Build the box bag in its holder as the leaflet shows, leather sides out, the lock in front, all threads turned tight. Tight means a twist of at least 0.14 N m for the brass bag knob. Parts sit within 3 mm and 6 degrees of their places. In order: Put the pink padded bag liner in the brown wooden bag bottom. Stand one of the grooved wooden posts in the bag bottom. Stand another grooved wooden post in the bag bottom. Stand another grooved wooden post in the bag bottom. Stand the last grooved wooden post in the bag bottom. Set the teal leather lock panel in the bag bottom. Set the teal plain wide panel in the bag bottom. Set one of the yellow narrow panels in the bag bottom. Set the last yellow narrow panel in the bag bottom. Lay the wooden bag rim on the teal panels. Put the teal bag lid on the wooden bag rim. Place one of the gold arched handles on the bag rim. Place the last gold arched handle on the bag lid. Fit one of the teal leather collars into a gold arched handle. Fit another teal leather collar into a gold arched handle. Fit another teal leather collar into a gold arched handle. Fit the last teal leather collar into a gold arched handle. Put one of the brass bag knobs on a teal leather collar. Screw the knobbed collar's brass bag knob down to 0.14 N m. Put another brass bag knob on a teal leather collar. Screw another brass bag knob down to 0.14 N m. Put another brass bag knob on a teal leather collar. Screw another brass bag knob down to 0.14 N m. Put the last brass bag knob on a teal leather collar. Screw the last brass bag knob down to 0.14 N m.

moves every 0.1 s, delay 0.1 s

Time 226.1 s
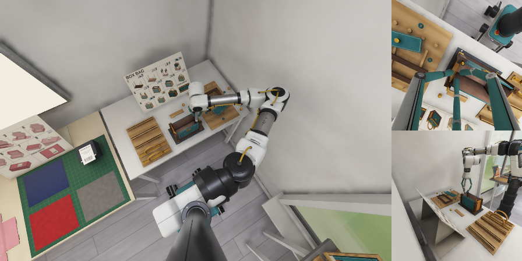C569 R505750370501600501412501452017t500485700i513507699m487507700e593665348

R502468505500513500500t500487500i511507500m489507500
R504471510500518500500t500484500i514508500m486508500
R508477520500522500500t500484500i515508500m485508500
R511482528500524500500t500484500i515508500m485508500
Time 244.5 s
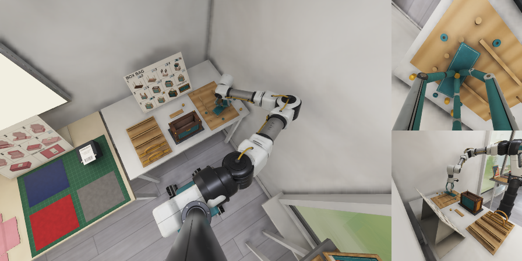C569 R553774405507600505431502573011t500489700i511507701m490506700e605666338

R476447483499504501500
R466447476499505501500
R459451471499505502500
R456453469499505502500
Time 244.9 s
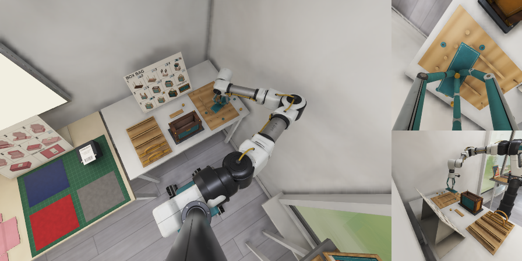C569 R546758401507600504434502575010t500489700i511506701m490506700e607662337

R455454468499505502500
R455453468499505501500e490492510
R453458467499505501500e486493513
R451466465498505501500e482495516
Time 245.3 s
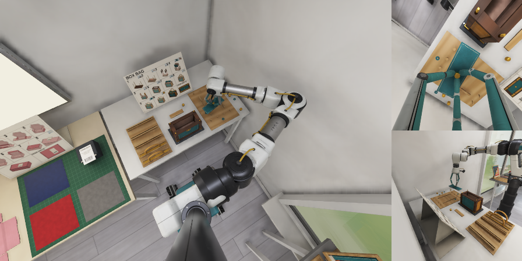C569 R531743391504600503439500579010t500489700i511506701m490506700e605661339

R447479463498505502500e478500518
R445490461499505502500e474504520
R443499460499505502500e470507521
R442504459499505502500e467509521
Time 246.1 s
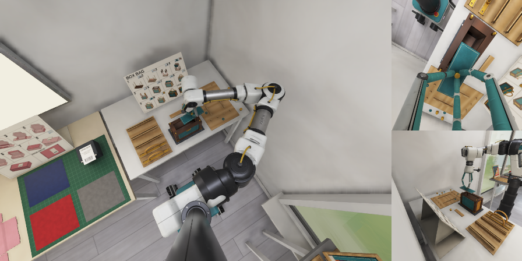C569 R496737367501600501448500585010t500489700i511506701m490506700e585663353

R477503483500502501500
R487501490
hold
hold
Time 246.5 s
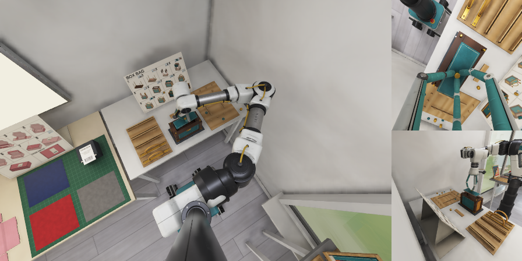C569 R487738361500600500450500587010t500489700i511506701m490506700e578665357

hold
R501506498500501501500
R501513497501501501500
R501518496502502501500
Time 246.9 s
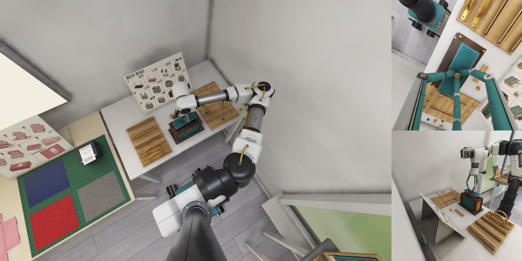C569 R487739360500600500451500587010t500489700i511506701m490506700e578665357

R500516497
R499510498
hold
R499500499
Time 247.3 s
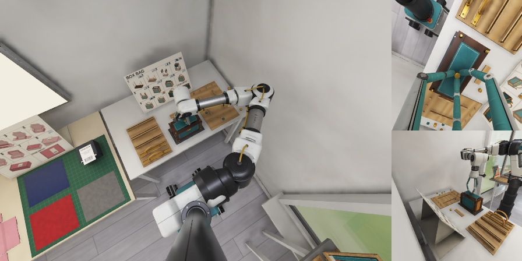C569 R487744360499600502452498588010t500489700i511506701m490506700e579668356

hold
hold
R500500498
R500502498
R500505498
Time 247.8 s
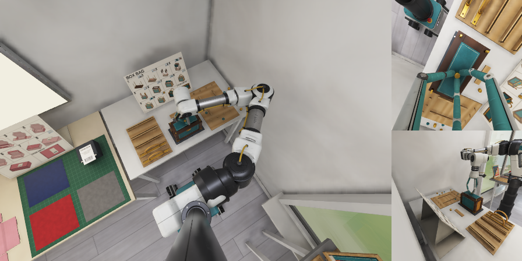C569 R487745360499600502452498588010t500489700i511506701m490506700e579668356

R499506499
R499506499
hold
R500498499
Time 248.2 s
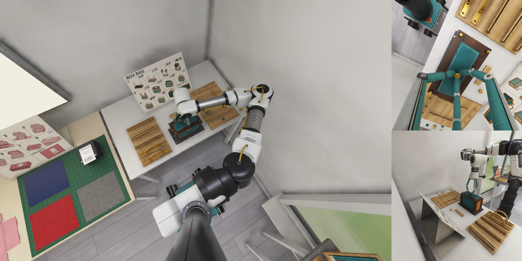C569 R487747360499600502452498588010t500490700i511507701m490507700e579669356

R500498498
hold
hold
hold
hold
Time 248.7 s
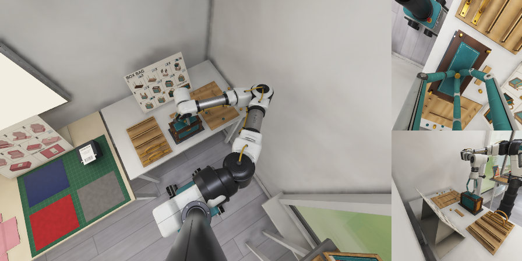C569 R487746360499600502452498588010t500490700i511507701m490507700e579669356

R500496498503500501500
R501493497506501502500
R501492497
R501494497504500501500
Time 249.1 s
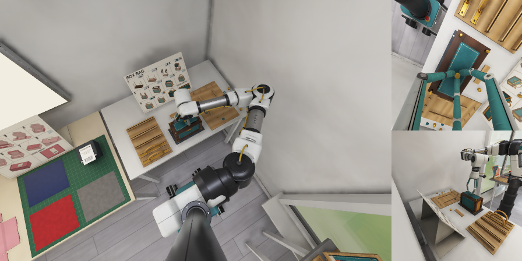C569 R487745360498600505452494588010t500490700i511507701m491507700e580669355

R499497499
hold
R499499499
hold
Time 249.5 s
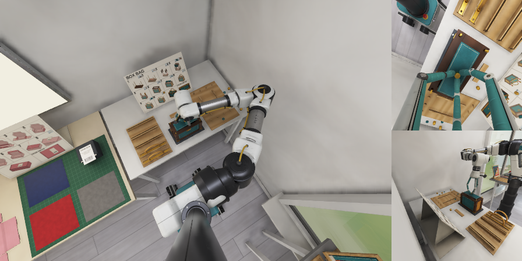C569 R487745360497600508452492587010t500490700i511507701m491507700e580669355

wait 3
R500499498
hold
hold
R500500499
R500503499
R500505499
R499506499
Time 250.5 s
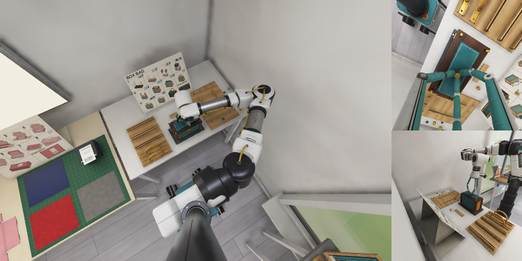C569 R487746360497600508452492587010t500490700i511507701m491507700e580669355

R499505498
R499503498
hold
hold
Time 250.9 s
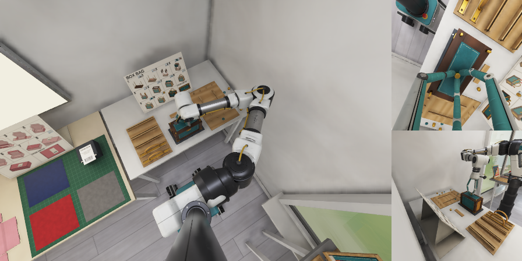C569 R487747360497600508452492587010t500490700i511507701m490507700e580670355

Rt500501500i497498499m501498499
Rt500501500i499500500m500499500
Rt500499500i501500500m499500500
Ri501500500m499500500
R500500499t500498500i502500500m499501500
Rt500498500i502501500m498501500
Rt500494499i505502499m495503499
Rt500493499i505503499m494503499
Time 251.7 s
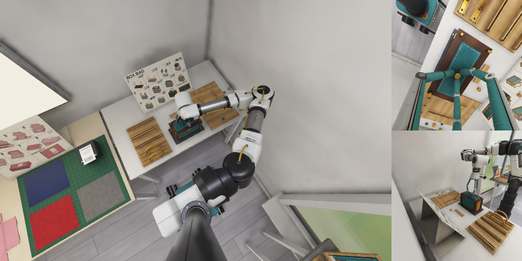C569 R487748360497600508452492587017t500486700i514508701m487509700e580670355

Ri503502499m496502499
Rm498500500
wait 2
R499485498t500495500i504502500m496502500
R496473497
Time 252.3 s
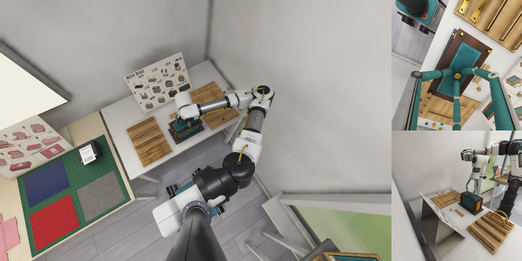C569 R487748360497600508452492587028t500480699i518511700m482511700e580670355

R483473489499500500500
R468484480498500499500
R453494470e452504517
R445497466498500499500
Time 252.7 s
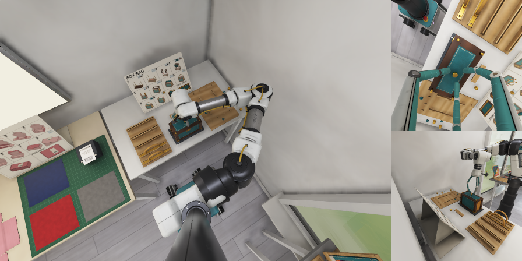C569 R483741358497600507452493588037t500475699i522513700m478513700e575669357

R441501463498499499500
R441507462
R442515462498499499500
R443519463
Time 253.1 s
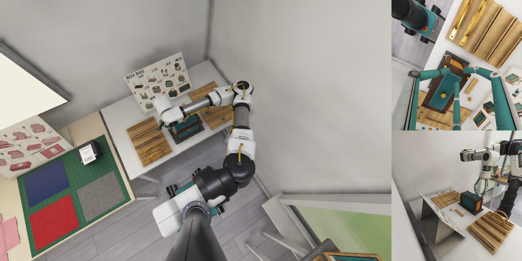C569 R464741346499600504452495587037t500475699i522513700m478513700e554672362

R443521463498500500500e439517496
R444521464498500500500e440515493
R447520466
R453518469498499500500
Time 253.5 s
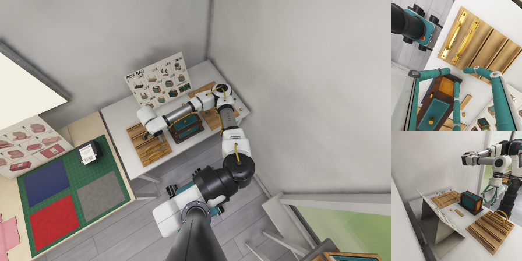C569 R446748335500600502451498587037t500475699i522513700m478513700e533677362

R462514475
R471510481
R482505488
hold
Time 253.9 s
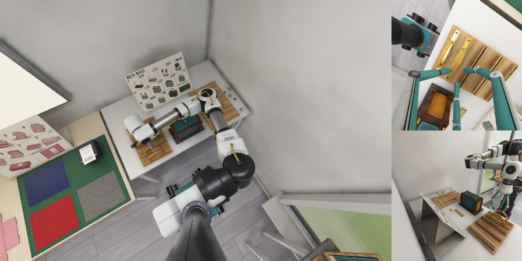C569 R433753326501600500451500587037t500475699i522513700m478513700e518681358

hold
hold
R500500499
hold
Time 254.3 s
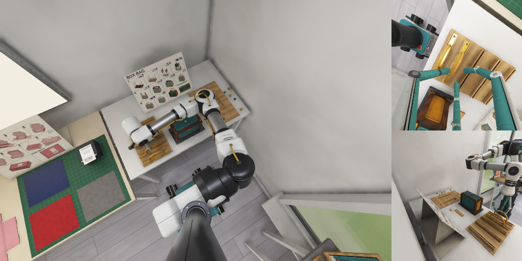C569 R430754325500600500451500587037t500475699i522513700m478513700e516682357

hold
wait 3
R500510499
R501520498
R501529498
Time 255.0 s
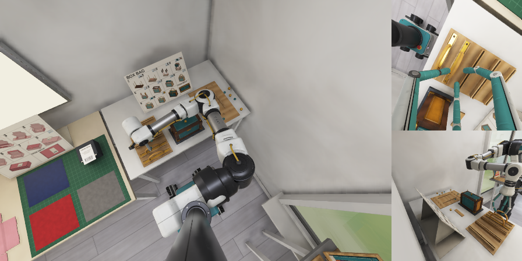C569 R430756325500600500451500587037t500475699i522513700m478513700e516682357

R500529498
R500526499
R500521498
R500512499
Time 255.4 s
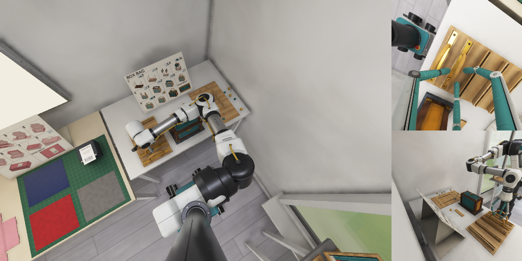C569 R431765325500600500451500587037t500475699i522513700m478513700e517688355

hold
hold
hold
Rt500502500i497498500m503498500
Rt500504500i495497500m504497500
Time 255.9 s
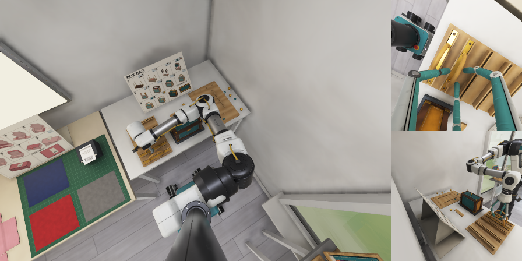C569 R431768325500600500451500587037t500475699i522513700m478513700e517689355

Rm504497500
Rt500504500i495497500m505498500
Rt500504500i495497500m505498500
Rt500504500i495497500m505498500
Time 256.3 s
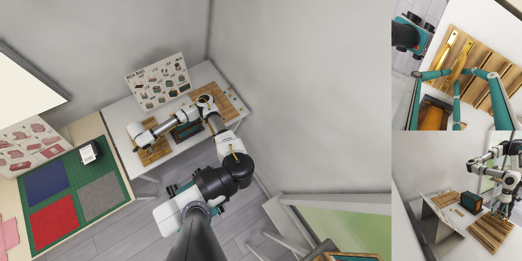C569 R431768325500600500451500587024t500480699i515509700m484509700e517689355

Rt500504501i495497500m504497500
Rt500504501i495497500m504497500
Rt500505500i495497500m504497500
Rt500506500i495497500m504497500
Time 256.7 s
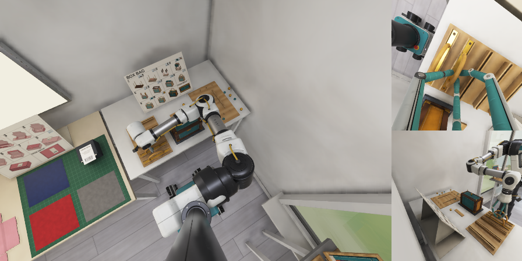C569 R431768325500600500451500587011t500486700i509505700m490506700e517689355

Rt500506500i495497500m505498500
Rt500506500i496498500m505498500
Rt500506500m505498500
Rt500504499i494497498m505497498
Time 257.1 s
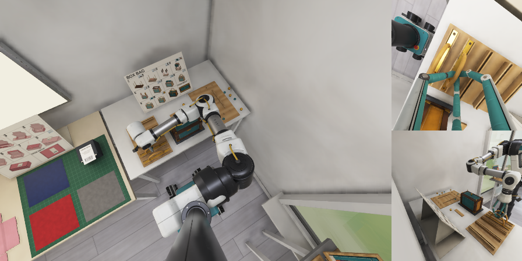C569 R431768325500600500451500587000t500493700i505503700m494503700e517689355

Rt500508496i488493495m510494495
Rt500512494i483490492m515491492
Rm515491493
hold
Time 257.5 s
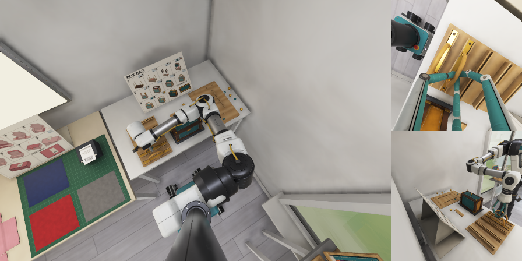C569 R431768325500600500451500587000t500495699i504502700m495503699e517689355

Rt500511496
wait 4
R499488499e499491503
R500476499
R502460501
R506450504
R512443511
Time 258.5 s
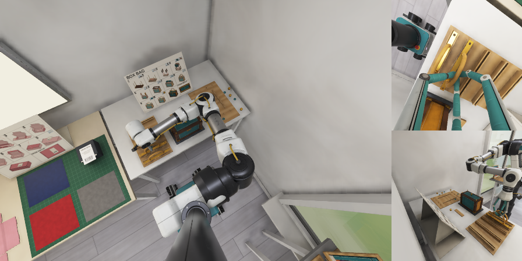C569 R431762325500600500450499587000t500495699i504502700m495502699e517686356

R517442517
R522443521e524466514
R525445524
R530452529
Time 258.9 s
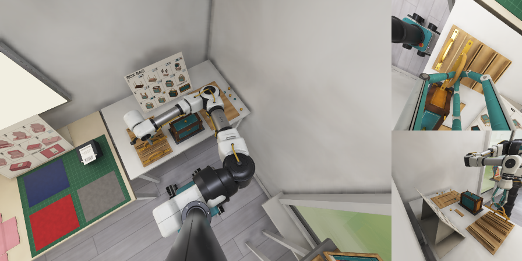C569 R436744330499600500451499587000t500495699i504502700m495502699e522676360

R535461534
R540472539
R543480542
R544488543
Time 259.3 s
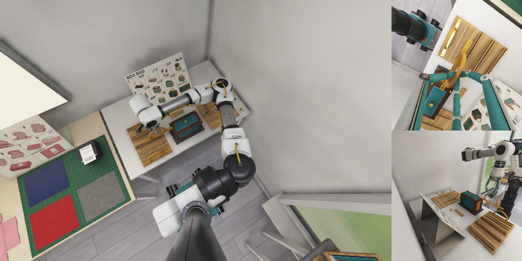C569 R447730341499600500451499587000t500495699i504502700m495502699e535668364

R545492544
R545496544
R544498543
R541501540e544495493
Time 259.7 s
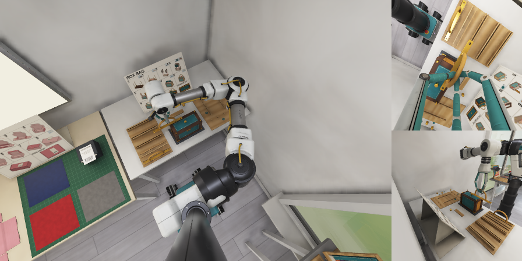C569 R462727356499600500450500587000t500495699i504502700m495502699e552666364

R536503535e538496493
R529505527e529497493
R521504520
R512502512
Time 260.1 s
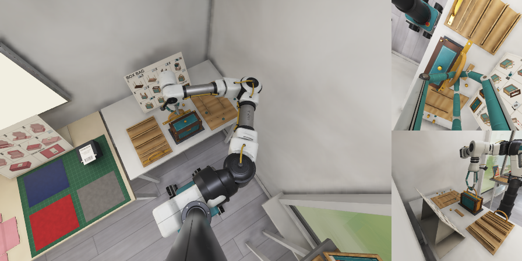C569 R474728368500600500451500587000t500495699i504502700m495502699e565664361

hold
hold
hold
hold
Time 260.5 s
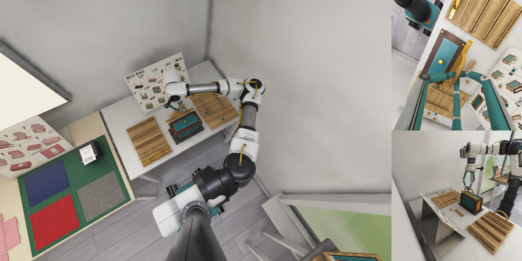C569 R477730372500600500451500587000t500495699i504502700m495502699e568665360

R506498495502500501500
R513499492504499503500
R515502491505499504500
R513504492504499504500
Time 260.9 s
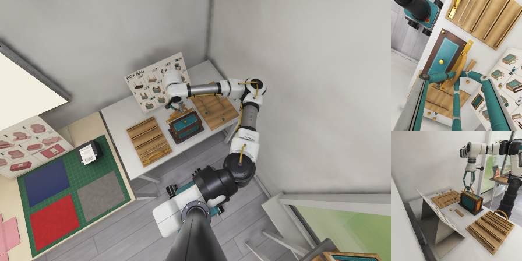C569 R479730371499600502450498587000t500495699i504502700m495502699e570665359

R507504495
hold
hold
hold
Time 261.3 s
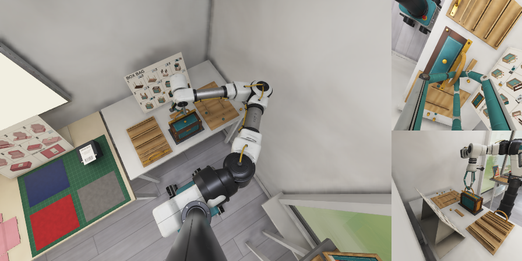C569 R482731370495600505450493586000t500495699i504502700m495502699e576666357

hold
R499500499
R499502499
R499503499
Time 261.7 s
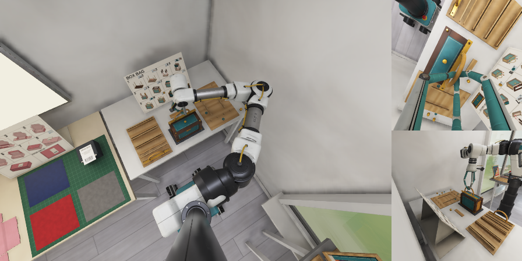C569 R482731370495600505450493586000t500495699i504502700m495502699e576666357

R499502499
R499502499
R499502498
R500502498
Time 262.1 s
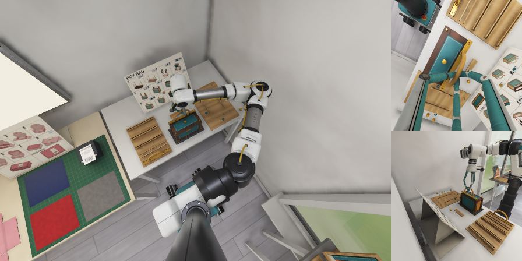C569 R481732370495600505450493586000t500495699i504502700m495502699e575666357

R500502498
R500504499
R499505499
R499506499
